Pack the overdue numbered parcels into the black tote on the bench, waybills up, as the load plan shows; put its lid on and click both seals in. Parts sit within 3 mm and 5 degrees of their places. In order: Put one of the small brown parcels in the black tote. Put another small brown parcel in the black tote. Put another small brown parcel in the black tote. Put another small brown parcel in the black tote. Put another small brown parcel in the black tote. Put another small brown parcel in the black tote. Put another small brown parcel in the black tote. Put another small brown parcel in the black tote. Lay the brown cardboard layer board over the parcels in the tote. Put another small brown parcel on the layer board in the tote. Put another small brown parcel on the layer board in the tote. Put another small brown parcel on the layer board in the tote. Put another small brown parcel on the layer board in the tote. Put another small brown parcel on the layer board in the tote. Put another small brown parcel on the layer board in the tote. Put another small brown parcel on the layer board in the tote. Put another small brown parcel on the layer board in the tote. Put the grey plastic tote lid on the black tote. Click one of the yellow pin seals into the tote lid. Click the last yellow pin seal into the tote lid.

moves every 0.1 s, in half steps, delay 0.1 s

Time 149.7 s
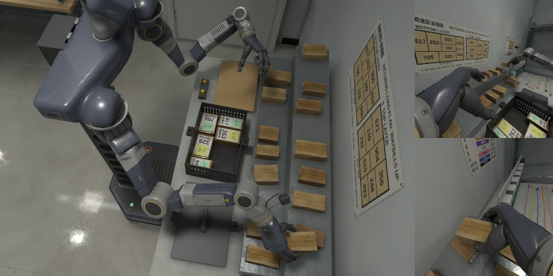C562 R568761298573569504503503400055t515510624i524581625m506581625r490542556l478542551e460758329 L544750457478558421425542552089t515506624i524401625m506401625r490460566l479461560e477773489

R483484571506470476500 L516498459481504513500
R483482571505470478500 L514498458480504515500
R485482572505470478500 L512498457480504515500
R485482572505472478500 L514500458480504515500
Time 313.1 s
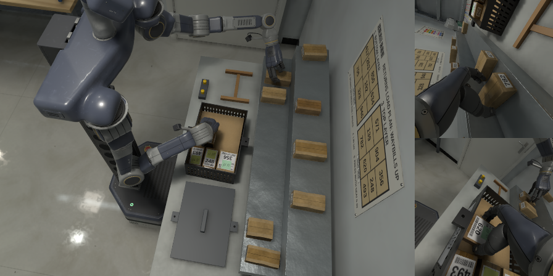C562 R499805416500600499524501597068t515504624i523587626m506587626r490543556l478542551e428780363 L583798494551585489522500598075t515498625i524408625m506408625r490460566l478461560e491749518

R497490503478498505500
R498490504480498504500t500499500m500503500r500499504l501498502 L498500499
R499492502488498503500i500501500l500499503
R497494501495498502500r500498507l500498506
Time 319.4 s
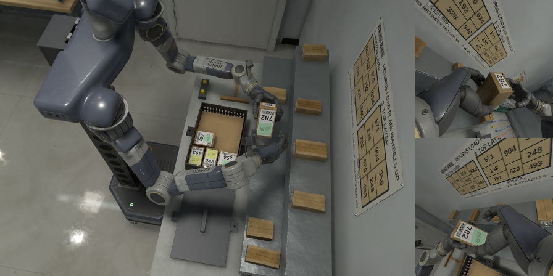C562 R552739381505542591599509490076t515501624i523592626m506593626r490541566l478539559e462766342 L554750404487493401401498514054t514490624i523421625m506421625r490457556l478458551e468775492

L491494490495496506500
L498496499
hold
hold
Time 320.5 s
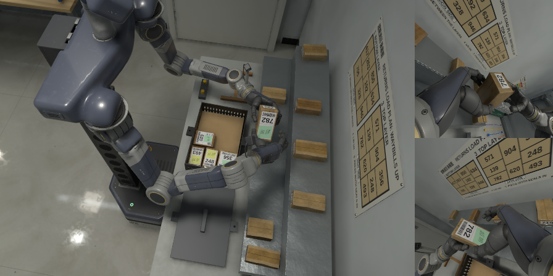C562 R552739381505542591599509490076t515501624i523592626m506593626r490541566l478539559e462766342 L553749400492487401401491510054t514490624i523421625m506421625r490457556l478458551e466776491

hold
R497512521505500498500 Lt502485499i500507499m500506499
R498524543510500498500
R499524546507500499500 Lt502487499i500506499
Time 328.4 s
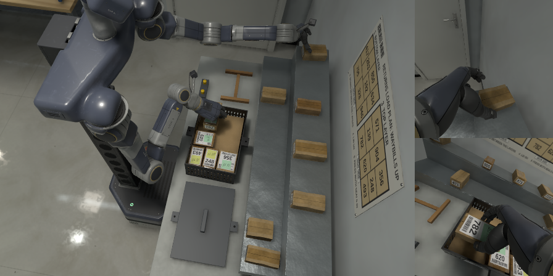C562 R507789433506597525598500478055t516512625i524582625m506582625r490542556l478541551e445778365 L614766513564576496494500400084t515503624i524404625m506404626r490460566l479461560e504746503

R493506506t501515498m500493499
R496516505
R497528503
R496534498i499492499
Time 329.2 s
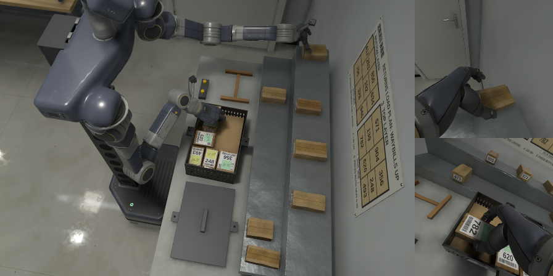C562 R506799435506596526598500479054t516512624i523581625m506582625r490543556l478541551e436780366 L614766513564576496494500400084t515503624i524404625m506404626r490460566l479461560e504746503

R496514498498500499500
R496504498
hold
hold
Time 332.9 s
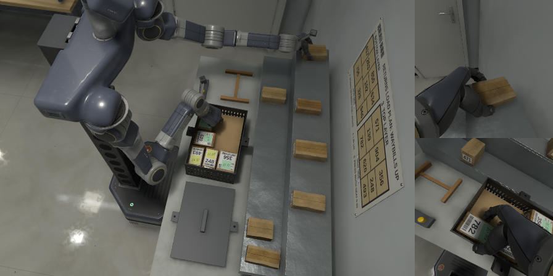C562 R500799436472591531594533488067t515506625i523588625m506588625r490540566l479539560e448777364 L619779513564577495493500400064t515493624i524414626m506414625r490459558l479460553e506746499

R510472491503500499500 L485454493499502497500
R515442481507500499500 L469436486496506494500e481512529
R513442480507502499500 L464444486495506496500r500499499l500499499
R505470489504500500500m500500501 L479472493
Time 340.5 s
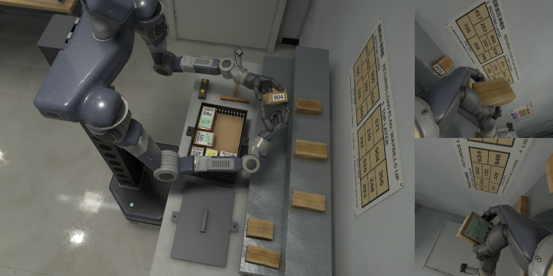C562 R561744414488450586598507518067t515504625i524587626m506587626r490540566l479539560e463771365 L559745424518479404402494482065t515494625i524414626m506414626r490457556l478458551e453778492

Rt500514499i499498500m500494499l501500497
Rt500511499r500500497
Rt500511499i500496500m500492499r500500497l501501497
Rr500500497
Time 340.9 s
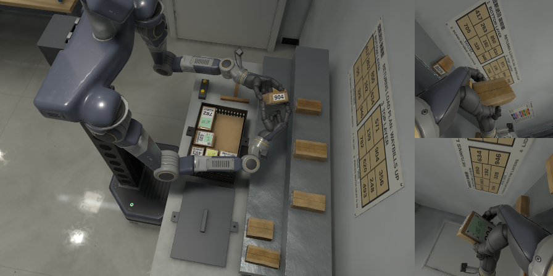C562 R561744414488450586598507518065t515508624i523589626m506588625r490540563l479539557e463771365 L560745424519479404402494482064t515494625i524414626m506414626r490457556l478458551e453778492

Rr500500497l500500498
Rr500500497l500500498
Lt501494500i500503500m500503500
Rr500501497l500501498 Lt500501500i500501500m500501500
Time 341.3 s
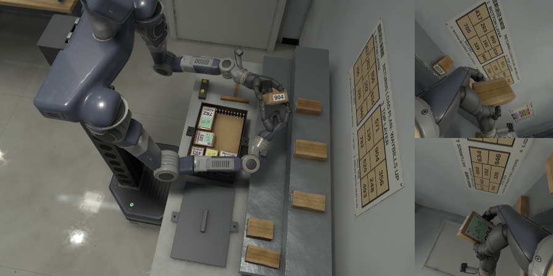C562 R561744414488450586598507518065t515508624i523588626m507587625r490540560l479539554e463771365 L560745424519479404402494482064t515494625i524414626m506414626r490457556l478458551e453778492

Lt500502500i500498500m500499500
Lt500503500i500497500m500497500
Rr500501499l500501499 Lt500503500i500496500m500496500
Lt500507500i500492500m500491500r500501502l500501501
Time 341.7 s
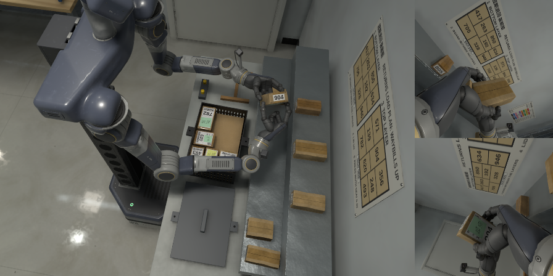C562 R561744414488450586598507518065t515508624i523588626m506588625r490541557l479540552e463771365 L560745424519479404402494482069t514496625i524412626m506412626r490457556l478458551e453778492

Li500493500r500500504l500500503
Rt501511500r499501499l500501499 Li500495500r500501504l500501503
Lr500502506l501502506
Lr500502505
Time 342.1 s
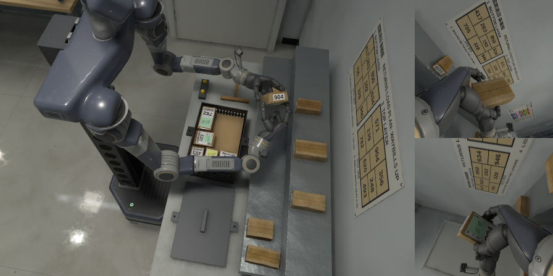C562 R561744414488450586598507518065t515508624i523588626m506588625r490542556l478541551e463771365 L560745424519479404402494482084t514503625i524404626m506404626r490458559l478459553e453778492

L495496511r500501504l500500503
L492490533r500500502l500500502
R496500498 L488484556r500500502
R497500497 L487480573
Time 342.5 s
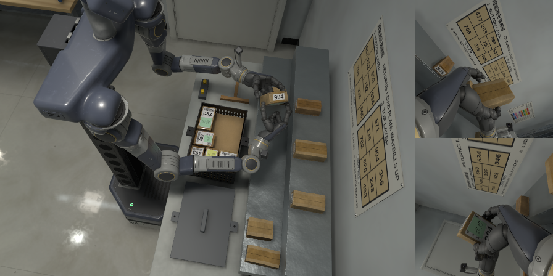C562 R561744414488450586598507518065t515508624i523588626m506588625r490542556l478542551e463771365 L559744427519479404402494482085t514503625i524403626m506403626r490460565l478460558e452778492

R494504495495498496500 L486482570504502495500
R486512496485492485500 L486492551514508489500e503494528
R480516495478488477500 L484498535520512485500e513490543
R479516497474488475500e522484475 L485502528523514482500e517488545
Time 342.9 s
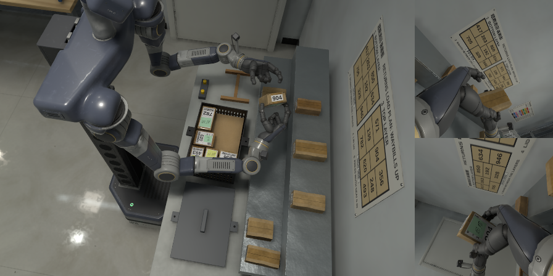C562 R560746414483455588598503520065t515508624i523588626m506588625r490542556l478542551e465770364 L556742441516483403401498484085t514503625i524403626m506403626r490460566l478461559e449778493

R477516498474488475500 L486504527526514481500
R477516498474488475500 L485504524526516481500
R477516498476488476500 L483504523526516481500
R477516498476486476500t502512500i500498500m499493500r500501500 L485504524526514481500
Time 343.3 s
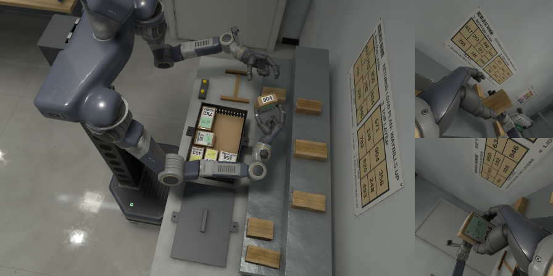C562 R555751413469477592595490530065t515508624i523588626m506588625r490542556l478542551e469767360 L553743447504501400401513496085t514503625i524403626m506403626r490460566l478461559e452775502

R478516501475486473500 L485504524524514480500
R478516501475488473500 L486504522524514480500
R476514500474488475500 L484504521526514481500
R476514500476488476500 L483502523526514481500
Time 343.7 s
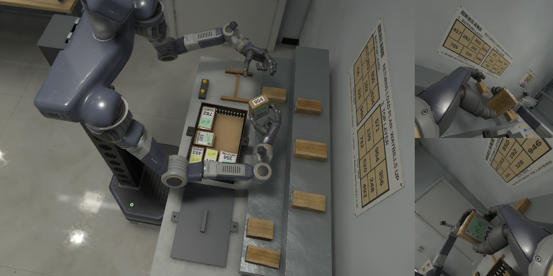C562 R550756413458502591588478542065t516508625i523589626m506588625r490543556l478542551e472764357 L550745452495520402404527511085t514503625i524403626m506403626r490460566l478461559e455772509

R476514500476488476500 L483502523526514481500
R476516500476488476500 L484504521526514481500e517474536
R476516500474488475500 L484504521526514481500
R475516502474486475500t500511499i500496500m501492499 L484504521525514483500
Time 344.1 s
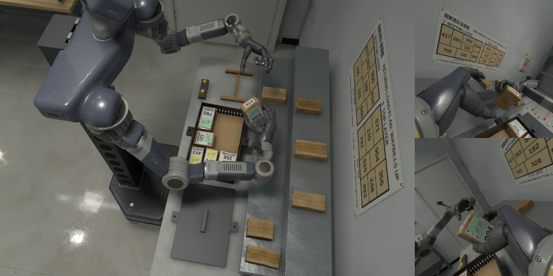C562 R545760413452527584579472554065t516508625i523589626m506588625r490543556l478542551e473763354 L547747458489540409411537527085t514503625i524403626m506403626r490460566l478461559e458768516

R473514501477486474500 L484504521525514483500
R473516501477488474500 L484504521526516481500
R473516501474488475500 L482504520524516480500
R475516502474488475500e498496486 L482504520524514480500
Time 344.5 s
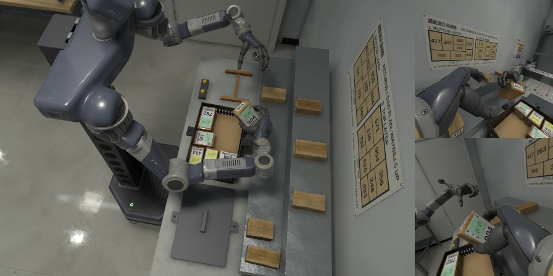C562 R540765413452551572568469567065t516508624i523588625m506588625r490543556l478542551e473762352 L543749463486559420420541544085t514503625i524403626m506403626r490460566l478461559e460763522

R475516502476488476500 L486502516520510485500
R473516501476488476500
R472518503476486476500 L496498498503502499500
R472518503476486476500
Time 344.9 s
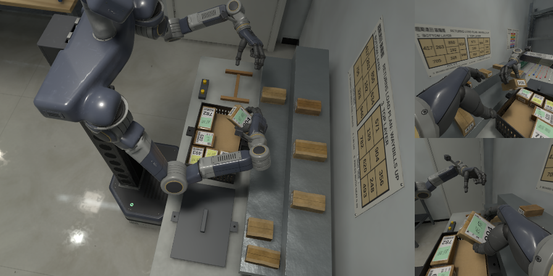C562 R535770413458572555555472578065t516508624i523588625m506588625r490543556l478542551e471763350 L541751467487570430428542555085t514503625i524403626m506403626r490460566l478461559e461760525

R472518503476488476500
R472518503475488473500
R472518503475488473500
R471518502476488476500
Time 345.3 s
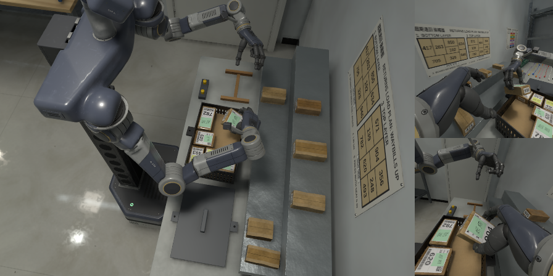C562 R530775414469588536542478588065t516508624i524588625m506588625r490543556l478542551e469764349 L541751467487570430428542556085t514503625i524403626m506403626r490460566l478461559e462760525

R471518502476488476500
R472518503476488476500
R473522501476488476500
R476526500477488479500
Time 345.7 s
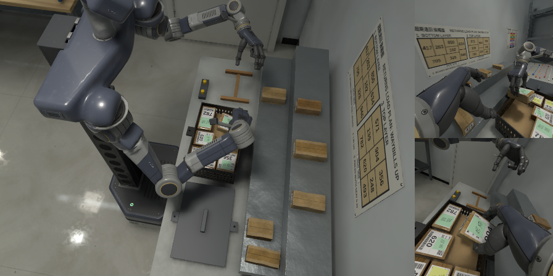C562 R525780414484597517531489594065t516508624i524588625m506588625r490543556l478542551e465766348 L541750467487570430428542556085t514503625i524403626m506403626r490460566l478461559e462760525

R481532498481490483500e485508495
R489540495486494487500e482508496
R496536494491496491500
R497522497t499511500
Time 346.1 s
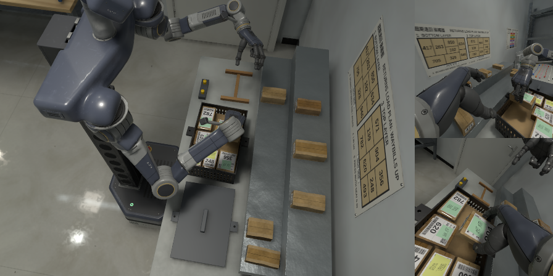C562 R522788413497600502523499597065t516508624i524588625m507588625r490543556l478542551e461768348 L541750467487570430428542556085t514503625i524403626m506403626r490460566l478461559e462760525

R497510497499498497500
hold
R498498499
hold
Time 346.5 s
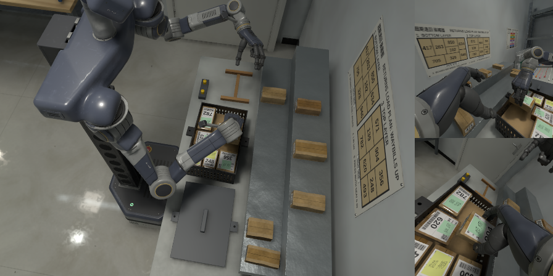C562 R522791412499600500521500598065t515508625i524588625m507588625r490543556l478542551e460769348 L541751467487570430428542556085t514503625i524403626m506403626r490460566l478461559e462760525

hold
hold
hold
L497500497
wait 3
R498502495499500497500t501514499m500491499
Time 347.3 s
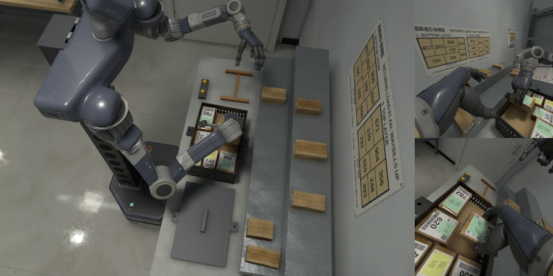C562 R522791412499600500521500598065t515508625i524588625m507588625r490543556l478542551e460769348 L541751466487570430428542556085t514503625i524403626m506403626r490460566l478461559e462760524

R500506491498500495500
R500518491500500496500t501515499i500495500m500490499
R500530496t500515499
R498536499
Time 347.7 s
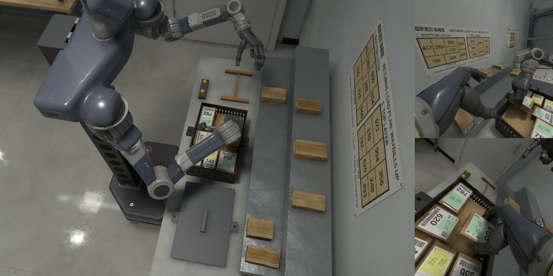C562 R522794411502600499521500598065t516508625i524588625m507588625r490543556l478542551e458770348 L541751466487570430428542556085t514503625i524403626m506403626r490460566l478461559e462760524

R498536499
R496536498
R496534498
R498524499
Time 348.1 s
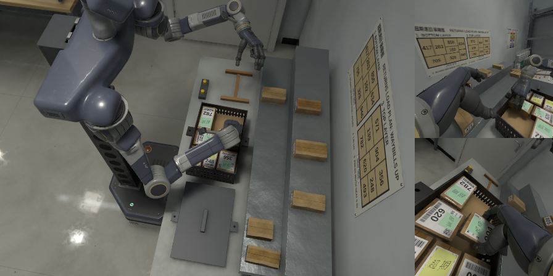C562 R522803411502600499521500598064t516508625i524588625m507588625r490543556l478542551e455772350 L541751467487570430428542556085t514503625i524403626m506403626r490460566l478461559e462760524

R498514499
hold
hold
R499500497
hold
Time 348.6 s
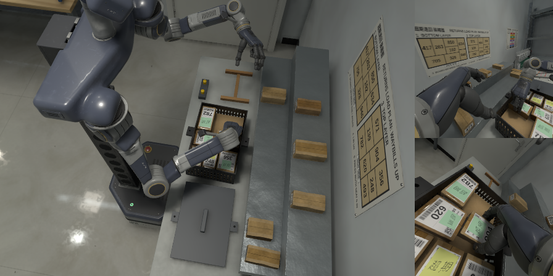C562 R522805411502600500521500598064t516508625i524588625m507587625r490543556l478542551e453773351 L541751466487570430428542556085t514503625i524403626m506403626r490460566l478461559e462760524

hold
Rt500511499i499496500m500493499
Rt500504500i500499500m500497500
Rt500499500i500501500m500501500
Rt500498500i500502500m500502500
R498500499500498500500t500497500i500503500m500503500
Rt500496500i500504500m500504500
R498498499t500497500i500502500m500503500
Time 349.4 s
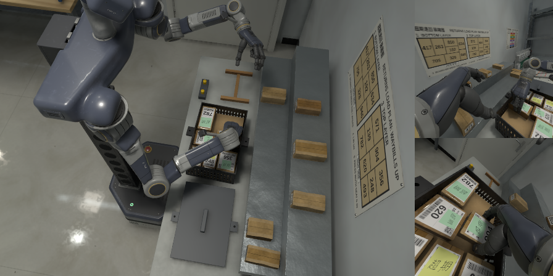C562 R523805411502600500521500598071t516505624i524591625m507591625r490543556l478542551e453773351 L541751466487570430428542556085t514503625i524403626m506403626r490460566l478461559e462760525

Rt500497500m500501500r500498504l500498503
Rr500499503l500499503
Rr500498507l501498506
R498498499497500501500t499500500l501500504
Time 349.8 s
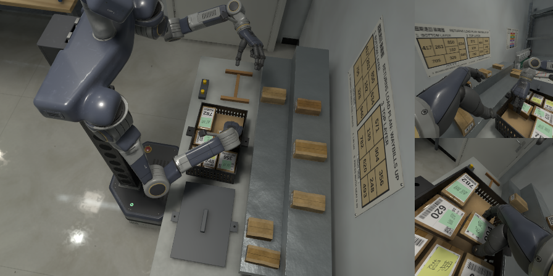C562 R523805411502600500521500598076t516502624i524593625m507592625r490542559l478541553e454772351 L541751466487570430428542556085t514503625i524403626m506403626r490460566l478461559e462760525

R501494503485500504500r500500504l500500503
R503488503473500507500r500500502l500500502
R506486507469502510500r500500502
R506486507472502509500
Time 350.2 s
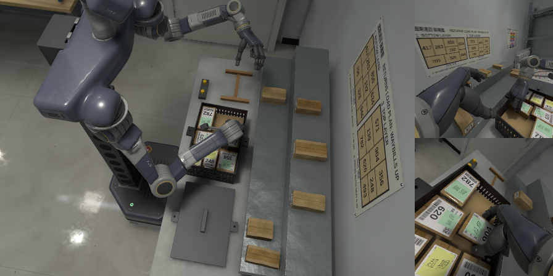C562 R523804411498599486520515597076t515502624i524593625m507592625r490541564l478540558e460770350 L541751466487570430428542556085t514503625i524403626m506403626r490460566l478461559e462760524

R502490505480500504500r500500502l501500501
R499496502490500502500
R496498498l500499501
Rl500499501
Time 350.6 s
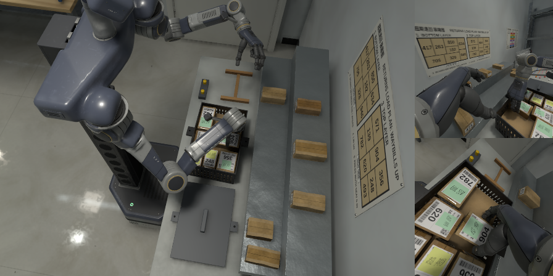C562 R524802412494596473520528594076t515502624i524593625m507592625r490541566l479540559e469765352 L541751467487570430428542556085t514503625i524403626m506403626r490460566l478461559e462760524

hold
hold
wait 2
R496500489501500498500
R494500480
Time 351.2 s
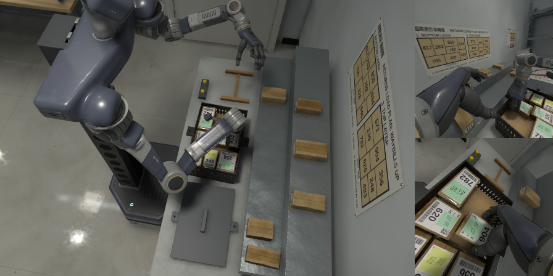C562 R524802412494596474520527594076t515502624i524593625m507592625r490541566l478539560e469765351 L541751467487570430428542556085t514503625i524403626m506403626r490460566l478461559e462760524

R491498476
R492498479500502500500i500499500
R495500482
R495500487
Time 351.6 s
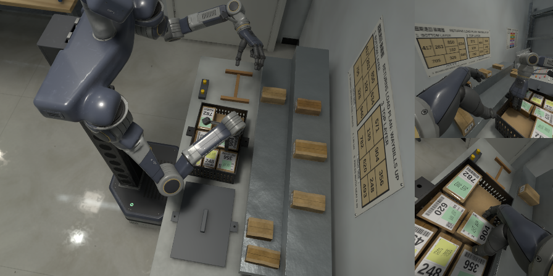C562 R523802407494596474521527594076t515502624i524592625m507592625r490541566l478539560e466766350 L541751466487570430428542556085t514503625i524403626m506403626r490460566l478461559e462760524

hold
hold
hold
R497498497 L502498490502502495500t501499500
R498498495 L507498479506504492500t501494501i500502500m500503500r500500499l501500499
